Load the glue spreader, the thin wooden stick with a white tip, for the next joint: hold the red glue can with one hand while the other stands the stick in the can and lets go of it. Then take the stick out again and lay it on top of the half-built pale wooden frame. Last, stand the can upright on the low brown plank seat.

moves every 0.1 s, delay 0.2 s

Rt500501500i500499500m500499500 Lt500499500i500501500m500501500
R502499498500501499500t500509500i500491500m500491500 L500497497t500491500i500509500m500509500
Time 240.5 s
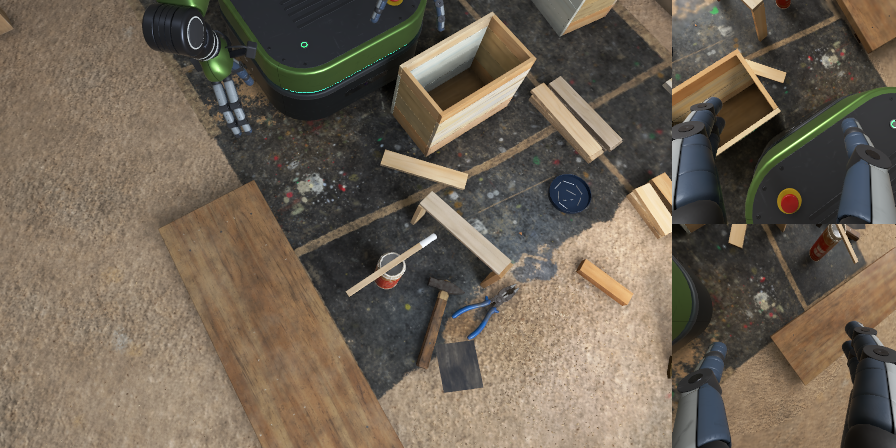C572 R453712383531591473502471404126t500425646i512574647m488574647e455628461 L540718442494588453401498510126t500575645i512426647m488426647e535624535

R506498495500502498500t500512500i500488500m500488500 L499492491501500500500t500488500i500512500m500512500
R513496490499505496500t500511500i500489500m500489500 L498484480t500489500i500511500m500511500
R519495485499507494500i500498500m500498500 L497476469502501499500t500489500i500511500m500511500
R527493479498510491500t500510501i500493501m500493501 L496468458503501499500t500489500i500511500m500511500
R533492474498512489500t500502500i500497500m500497500 L495461450504502499500t500489500i500511500m500511500
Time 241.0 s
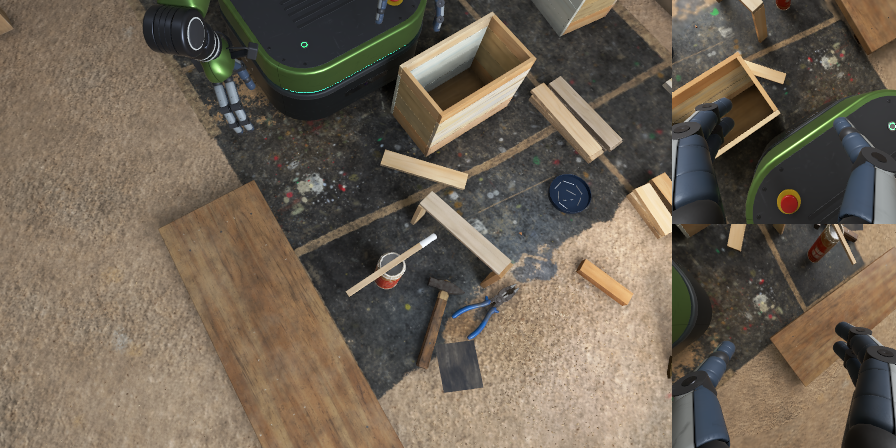C572 R455711382533590472499471404107t500437646i512561647m488561647e454628460 L539716438494588453401498510107t500563646i512439647m488439647e536625533

R537491470498514487500t500502499i500497499m500497499 L495457444505502499500t500489500i500511500m500511500
R540490468498515486500t500501500i500500499m500500499 L495454441505502499500t500489500i500511500m500511500
R541489467497516486500t500517500i500489501m500489501 L494453439505501499500t500489500i500511500m500511500
R542489468497516485500t500502500i500499500m500499500 L494453439504501499500t500489500i500511500m500511500
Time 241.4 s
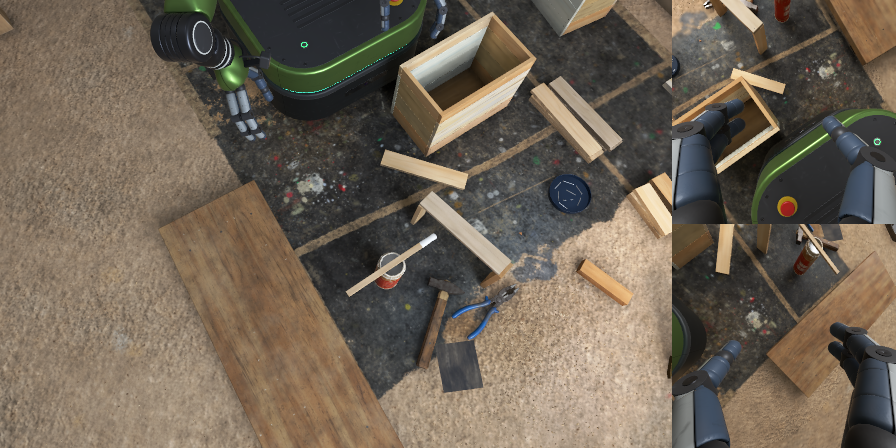C572 R465709374538586466484470406099t500442646i512558647m488558647e453628456 L538705424494590457401499512080t500549646i512452647m488452647e541627523

R542489467497516485500t500496499 L494452439504501499500t500489500i500512500m500512500
R542489467497516485500 L494452439504502499500t500488500i500512500m500512500
R541489467497516485500 L494452440505502499500i500508500m500508500
R541489468497517485500 L494452440505502499500t500490497i500508498m500508498
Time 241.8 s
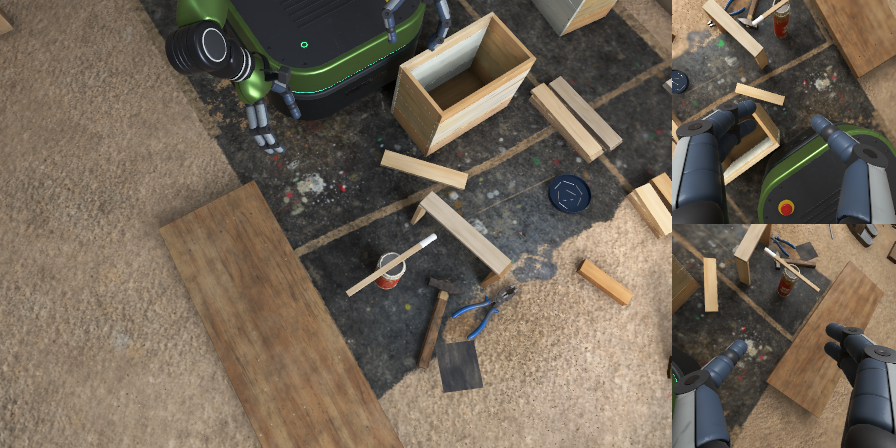C572 R478706364544579457464472411093t500445646i512555647m488555647e452629453 L537691405495592462401500513054t500536646i512465647m488465647e545629506

R541489468497517485500 L494452440505501499500t500496500i500504500m500504500
R542489468497517485500 L495452439505501499500t500490497i500508498m500508498
R542489468497516485500 L494452439505501499500t500481494i500515496m500515496
R542489467497516485500 L494452439505502499500t500496500i500503500m500503500
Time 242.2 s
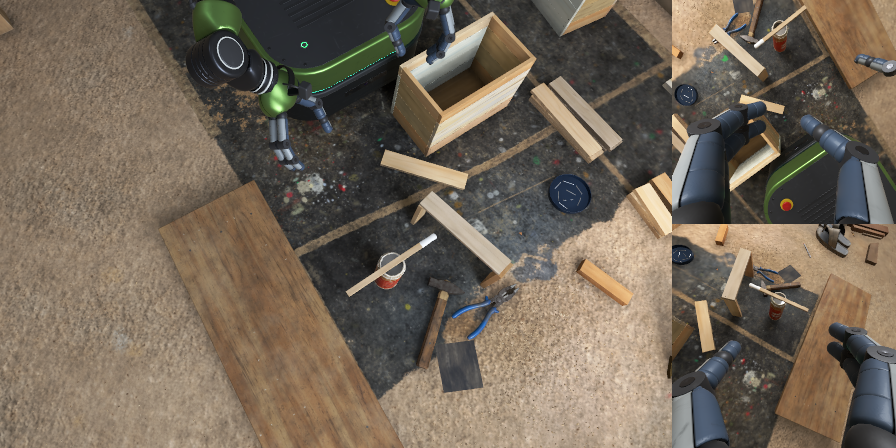C572 R489703355546572449448476418097t500442645i512556647m488556647e452629450 L536678389495594466401500514036t500526645i512473646m488473646e547627491

R542489467497516485500 L494452440504502499500t500507503i500496502m500496502
R542489467497517485500 L495452440504502499500t500512504
R542489467497516485500 L495452440504501499500
R542489468497516486500 L495452440504501499500
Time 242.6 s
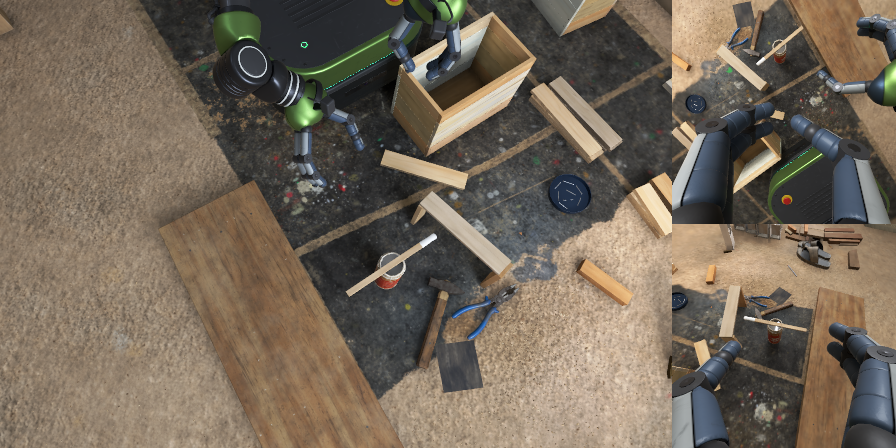C572 R504699343547563438430484431097t500442645i512556647m488556647e453629444 L534663368496596472401500516027t500522645i512478646m488478646e548618464

R539490470497515487500 L495454443504501499500
R535491474498513489500 L495458449504501500500
R528493479498510491500 L496464458503501500500
R521494484498508493500 L497472469502501500500
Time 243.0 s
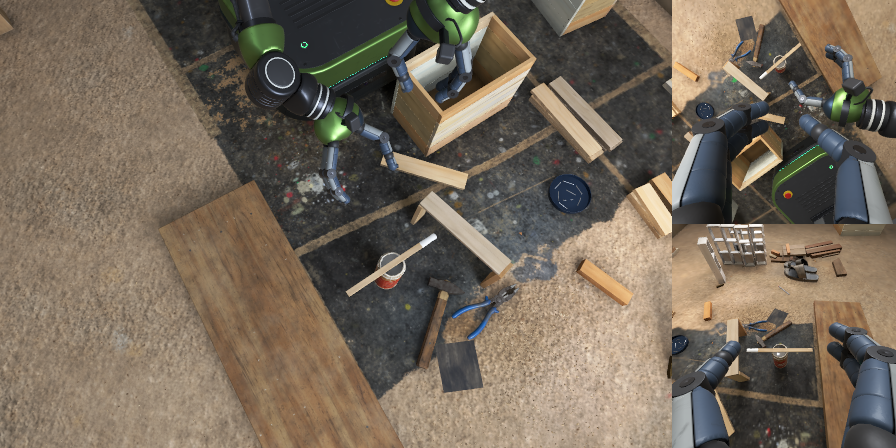C572 R517696333544554429418494444097t500442645i512556647m488556647e455628438 L532649350496597476402501517033t500526645i512476647m488476647e548603443

R514496490 L498481480
R507497495499503497500
L499495496
R501499500 L500498499500500500500
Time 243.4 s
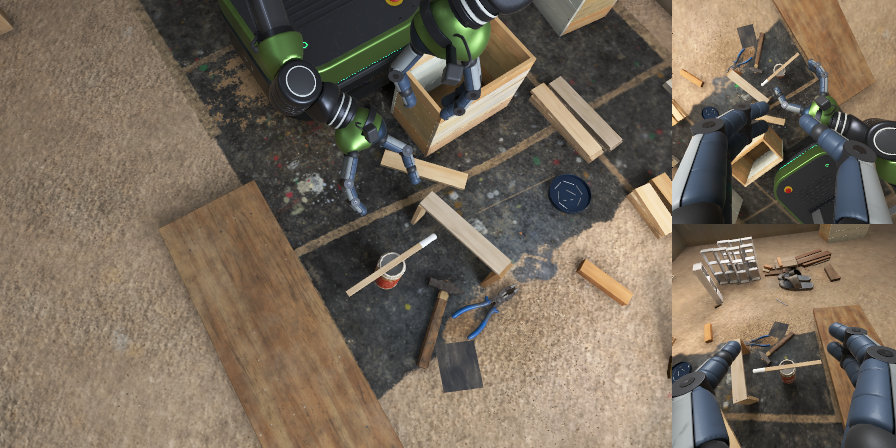C572 R523695328542550425413499451097t500442645i512556647m488556647e457627434 L532641340496598479402500518033t500526645i512476647m488476647e548593434

hold
hold
L500499501
hold
